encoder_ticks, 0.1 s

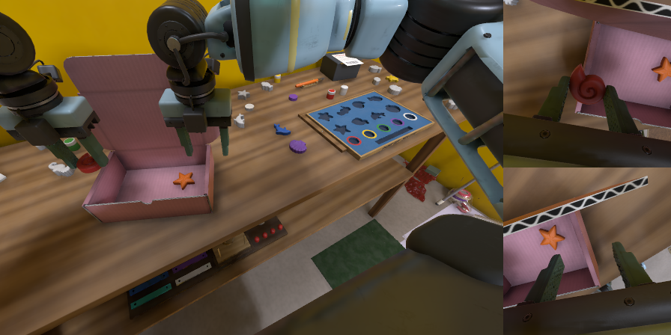R joints 143 21 -102 90 -73 85 -92, 540 -75 115, 1 0 -100, -38 -92 -1, 63. L joints 138 26 -99 78 103 -90 32, 600 147 118, 0 0 -100, -32 -95 0, 44. Torso joints 306. Base. Head -24 48. Camera 217 -32 405, 61 -27 -74, -41 -91 0
3670,2288,889,3067,1220,3017,1006,63,3623,2338,923,2931,3225,1019,2416,44,306,0,0,2048,1776,2594

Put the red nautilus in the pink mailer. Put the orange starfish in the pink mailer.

3683,2393,883,3167,1210,3019,1030,63,3601,2275,932,2923,3215,1035,2471,39,306,0,0,2048,1776,2594
